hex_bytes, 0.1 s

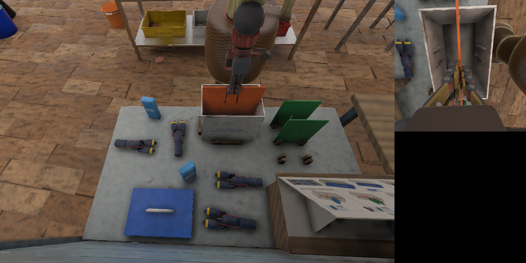R 128 557 498, 0 100 0, 3 0 100, 3. Base. Camera 821, -3 88 48, 100 4 0

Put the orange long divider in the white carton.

800803904800800800FFF800800800
